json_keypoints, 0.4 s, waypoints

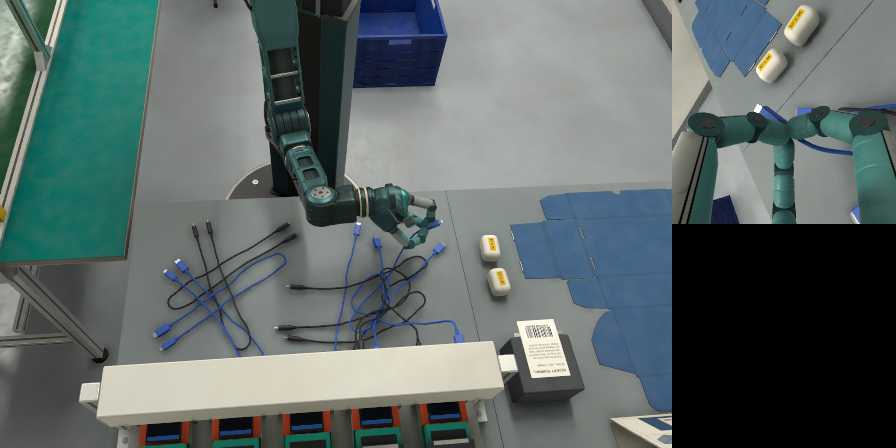R 290 439 108, -25 76 -60, 40 -48 -78, 2, tips 0 -4 134, 10 6 137, -11 6 136. Base. Camera 933 427 1086, -50 -15 -85, -35 94 4
{"arm": {"points": [319.9, 347.6, 179.4, 285.3, 444.2, 116.2, 294.1, 433.7, 99.1], "thumb": [0.0, -4.2, 133.6], "index": [9.9, 5.7, 137.1], "middle": [-10.5, 6.1, 136.5]}, "base": [0.0, 0.0, 0.000]}

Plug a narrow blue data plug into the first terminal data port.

{"arm": {"points": [320.5, 345.4, 188.1, 312.8, 454.7, 138.0, 317.4, 445.3, 120.9], "index": [3.4, 2.2, 132.1], "middle": [-4.5, 2.6, 132.5]}}
